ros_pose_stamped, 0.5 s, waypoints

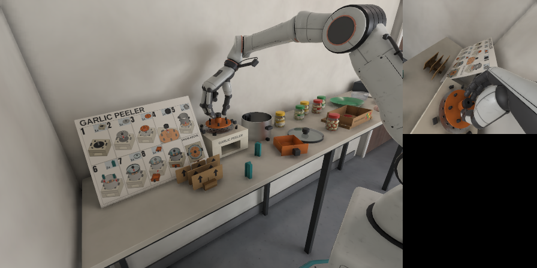R 710 -61 174, 1 0 -100, 41 91 0, 34, tips 21 39 177, 34 94 178, 9 94 178, -14 57 94, -30 55 84. Base. Camera 172 574 463, 65 -63 -42, -72 -69 -8
pose: {position: {x: 0.7095, y: -0.0609, z: 0.1739}, orientation: {x: 0.209, y: 0.978, z: 0.000, w: 0.006}}
gripper: {position: 0.0338}
thumb: {thumb_x: 0.0214, thumb_y: 0.0391, thumb_z: 0.1767}
index: {index_x: 0.0338, index_y: 0.0941, index_z: 0.1781}
middle: {middle_x: 0.0087, middle_y: 0.0943, middle_z: 0.1782}
ring: {ring_x: -0.0140, ring_y: 0.0573, ring_z: 0.0939}
little: {little_x: -0.0303, little_y: 0.0552, little_z: 0.0842}
base: {forward: 0.0000, left: 0.0000, turn_left: 0.000}

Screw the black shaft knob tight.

pose: {position: {x: 0.7090, y: -0.0608, z: 0.1739}, orientation: {x: 0.218, y: 0.976, z: 0.000, w: 0.003}}
gripper: {position: 0.0217}
thumb: {thumb_x: 0.0215, thumb_y: 0.0453, thumb_z: 0.1767}
index: {index_x: 0.0339, index_y: 0.0869, index_z: 0.1782}
middle: {middle_x: 0.0087, middle_y: 0.0868, middle_z: 0.1782}
ring: {ring_x: -0.0140, ring_y: 0.0573, ring_z: 0.0935}
little: {little_x: -0.0301, little_y: 0.0550, little_z: 0.0838}
base: {forward: 0.0000, left: -0.0001, turn_left: 0.000}
